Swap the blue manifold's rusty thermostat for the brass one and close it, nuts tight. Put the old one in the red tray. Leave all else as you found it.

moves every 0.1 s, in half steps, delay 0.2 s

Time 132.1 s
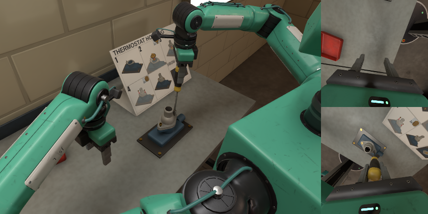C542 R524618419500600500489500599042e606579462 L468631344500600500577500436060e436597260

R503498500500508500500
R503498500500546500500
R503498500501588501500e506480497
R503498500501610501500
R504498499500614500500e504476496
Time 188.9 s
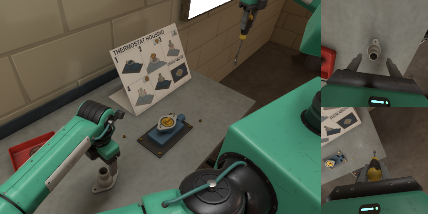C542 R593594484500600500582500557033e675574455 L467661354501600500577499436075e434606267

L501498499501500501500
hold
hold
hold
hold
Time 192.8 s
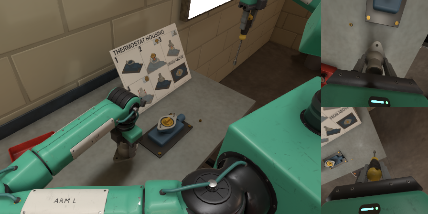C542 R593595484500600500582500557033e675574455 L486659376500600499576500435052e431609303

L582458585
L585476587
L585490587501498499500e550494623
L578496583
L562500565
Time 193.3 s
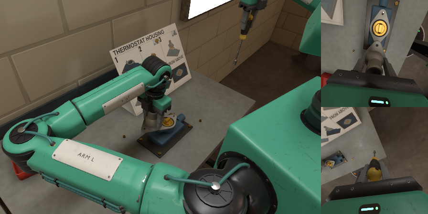C542 R593595484500600500582500557033e675574455 L507650400499600499576500435052e440607339

L541506544
L518522521
L507536507
L501526499
L500508497
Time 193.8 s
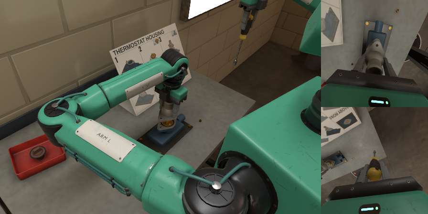C542 R594595484500600500582500557033e675574455 L517654411500600499576500436052e448609351

hold
L500498497
hold
hold
L499498496
hold
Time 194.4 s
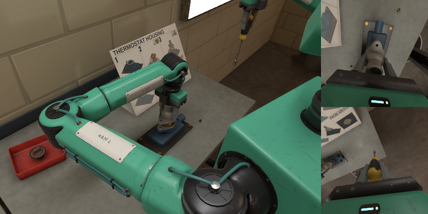C542 R594595484500600500582500557033e675574455 L517656411500600500576500435052e448609351

hold
hold
L499506496
L499514493
L500518494
L500518497
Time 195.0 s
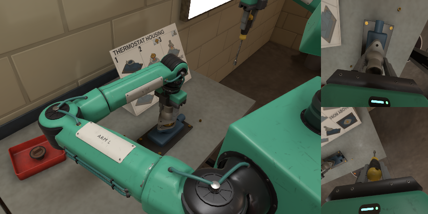C542 R594595484500600500582500557033e675574455 L517658411500600500576500435052e447611351

L499522496
L499518496
L499510496
hold
hold
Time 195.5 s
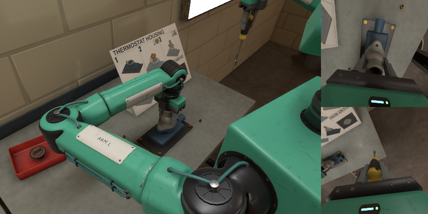C542 R594595484500600500582500557033e675574455 L517662411500600500576500435052e447613350

L500500497500500500524
hold
hold
hold
L500476497
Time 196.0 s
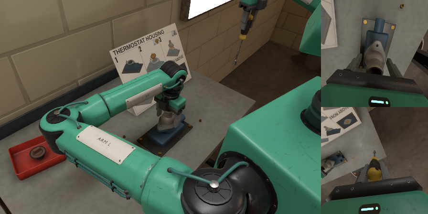C542 R593595484500600500582500557033e675574455 L517663411500600500576500435076e447613350

L500438497
L501414499
L506414500
L516428504
L528450511
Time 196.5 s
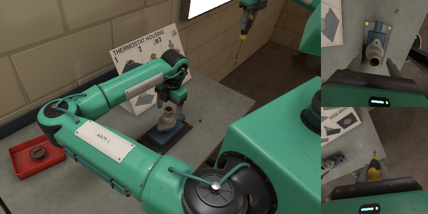C542 R594595484500600500582500557033e675574455 L518648411500600500576500435076e448605352

L545474522500500500460
L565498534500500500460
L579522539500500500460
L584548541501500499472
L581566541501500499500
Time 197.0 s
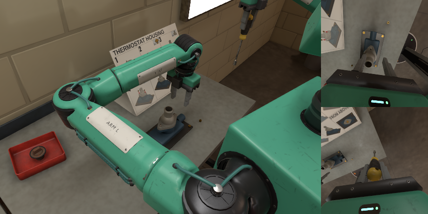C542 R594595484500600500582500557033e675574455 L531643419500600500576500435033e458602365

L581576541
L575582538
L565586534
L550582524
L528570514
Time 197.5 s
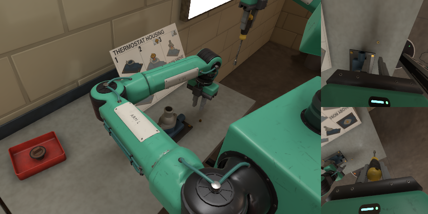C542 R594595484500600500582500557033e675574455 L552664430500600499576500435022e475613378

L513548504
L503522500
hold
hold
hold
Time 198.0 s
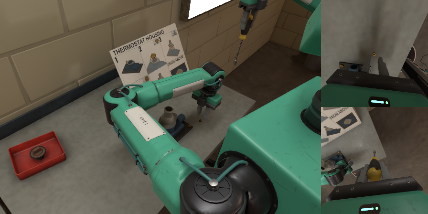C542 R593595484500600500582500557033e675574455 L556675432500600500576500435022e479618380

L499516499501498501500
L497534500
L499540499
L499534499
L500520497
hold
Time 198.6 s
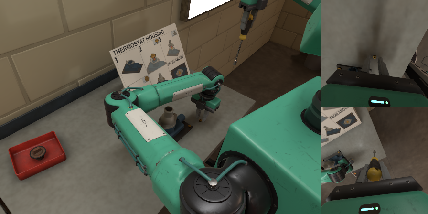C542 R594595484500600500582500557033e675574455 L556681432500600500577501436022e480622379

L500498497
L500498497500500500478
hold
hold
hold
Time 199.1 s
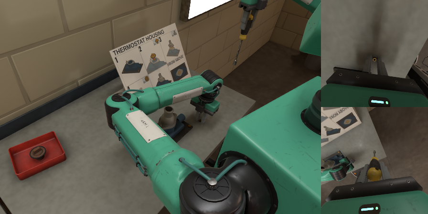C542 R594595484500600500582500557033e675574455 L556683432499600500577501436010e480622379

hold
hold
L493462496500496500500
L486424492500494500500
L470402485500490500500
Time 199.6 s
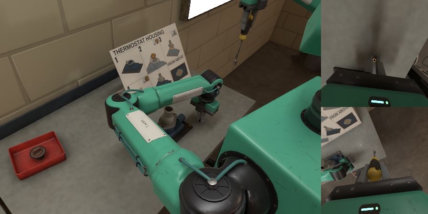C542 R594595484500600500582500557033e675574455 L555681432499600500577501437009e480621379

L455404478500488500500
L435410469500486500500
L418420464499484499500
L408440459499486499500
L411464459500486500500
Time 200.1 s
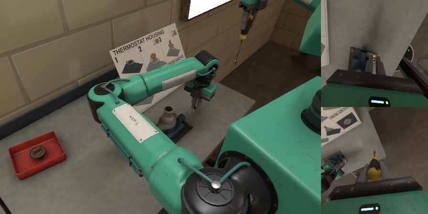C542 R594595484500600500582500557033e675574455 L541657426500600501584501446009e466609372

L426484466499490501500
L446502475499494501500
L469524486499496501500
L486538492
L496528496
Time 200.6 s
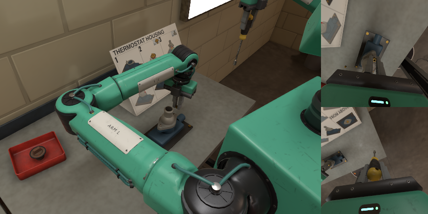C542 R594595484500600500582500557033e675574455 L525654419500600500588500453009e454608360

hold
hold
hold
L499502499501500499500
L497506500
L497512500
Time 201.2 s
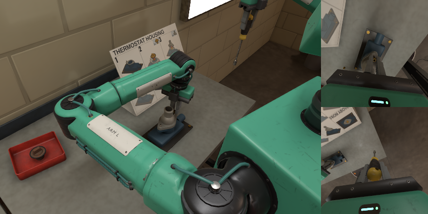C542 R594595484500600500582500557033e675574455 L524658419499600500588500453009e454610359

L499514499
L500512497
L500506497500508500500
L500506497500546500500
L500506497500580500500
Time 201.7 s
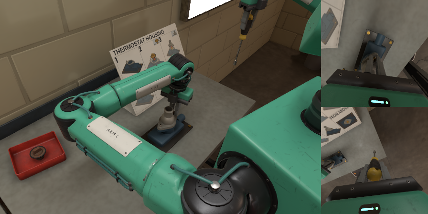C542 R594595484500600500582500557033e675574455 L524660419500600501588500453009e453611359

L499496496501564501500
L499490496
hold
L499490496500500500500
hold
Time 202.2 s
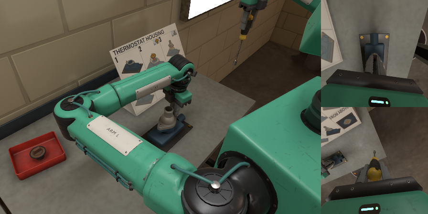C542 R594595485500600499582500557033e675574455 L524661419500600501562500421009e453610359

hold
L499494496
L499496496501500501513
L499498496
L499498499500500500500
hold
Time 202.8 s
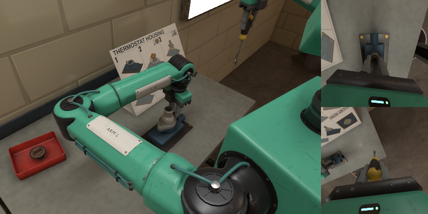C542 R593595484500600500582500557033e675574455 L524661419500600501562501421022e453610359

L501492499
L500458497
L497422494500498500500
L493414493500496500500
L486428492500494500500
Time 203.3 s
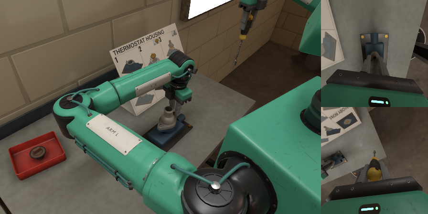C542 R593595484500600500582500557033e675574455 L524653419500600501562500422022e453606359

L465450487500494500500
L443468480500494500500
L422492473500492500500
L408516471500490500500
L402544471500490500500
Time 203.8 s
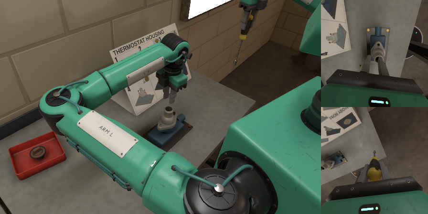C542 R594595484500600500582500557033e675574455 L513641415500600501567500425022e447600351

L405566471500490500500
L408580471500490500500
L409584472500490500500
L412586472499490501500
L421582475500490503500
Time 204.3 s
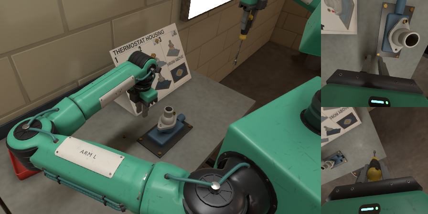C542 R594595484500600500582500557033e675574455 L488659408501600501573500432022e437610330

L445566482501494501500
L472544489
L489524494500498500500
hold
hold
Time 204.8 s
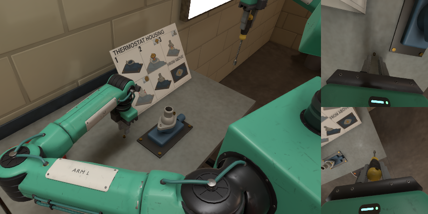C542 R593595484500600500582500557033e675574455 L475674404500600500577500436022e435616320

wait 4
L501498499
hold
hold
hold
L500516497
L500536497
L500542497
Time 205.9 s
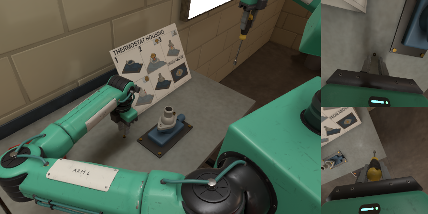C542 R593595484500600500582500557033e675574455 L475675404500600500577500436022e435617321

L501534499
L501518499
L500506497
hold
L500498497501500501478
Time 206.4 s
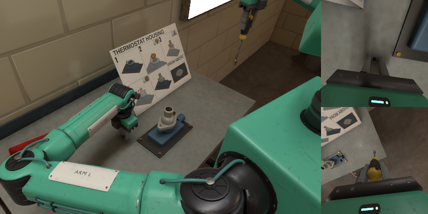C542 R593595484500600500582500557033e675574455 L476683404500600500577500436022e435620321

hold
hold
hold
hold
hold
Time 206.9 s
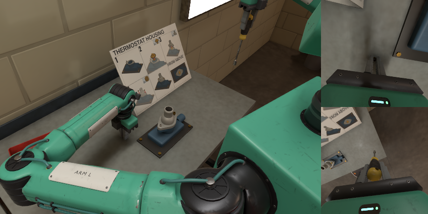C542 R593595484500600500582500557033e675574455 L476683404500600501577501436009e435620320

L506476497
L514452497500498500500e497476508
L535430496500494500500e500470520
L555420496499488499500e504468533
L569412496499486499500
L571414494500486500500
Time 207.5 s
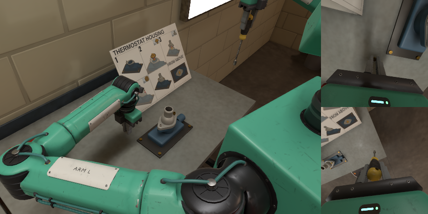C542 R593595484500600500582500557033e675574455 L482670404500600501580501440009e435614324

L568426494500488500500
L562442494499490499500
L565464494499490499500
L569480496500490500500
L562496494500492500500
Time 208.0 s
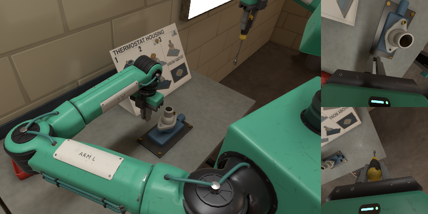C542 R594595484500600500582500557033e675574455 L500653403500600500586500449009e438608335

L545506494500494500500
L524524496
L511534497
L503526497501500499500
hold
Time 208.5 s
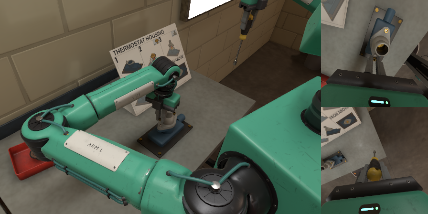C542 R594595484500600500582500557033e675574455 L510657403499600500588501453009e442610342

hold
hold
L500500497
L499504499
L500512497
L500516497
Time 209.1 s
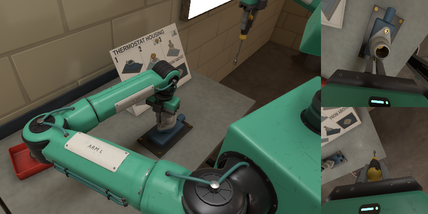C542 R594595484500600500582500557033e675574455 L511658403500600500588500453009e442611341

L500512497
L500504497500506500500
L500500497500546500500
L500500497500582500500
L500496497500564500500
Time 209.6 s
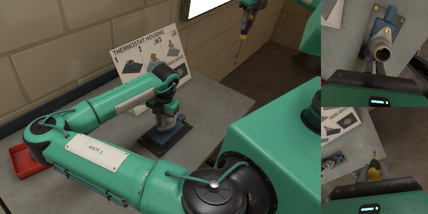C542 R594595484500600500582500557033e675574455 L511661403500600500586501448009e442612341

L500490497500526500500
hold
hold
hold
L500494497
